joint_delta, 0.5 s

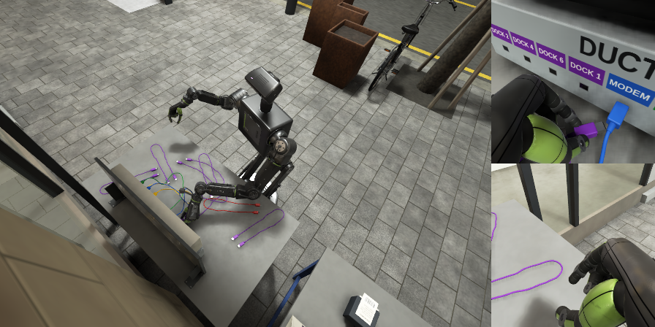R joints -16 41 42 123 54 -74 51, 401 -446 185, 41 45 -79, 74 -67 0, 18, tips 15 24 124, 15 70 125, 6 43 74, -10 40 66, -22 39 59. L joints 36 7 -39 72 -18 -76 117, 645 140 25, 54 -22 -81, -37 -93 0, 3, tips 17 -33 124, 16 -58 126, 7 -45 63, -10 -42 56, -22 -42 51. Torso joints 459. Base. Camera 689 681 1310, -37 -43 -82, -83 56 8

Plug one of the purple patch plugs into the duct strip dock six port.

R500501500499501500500499t500500500i500500500m500500500r500500500l500500500 L514529508568535445466497t502469487i506532484m500500500r500498499l500500500 B500500500
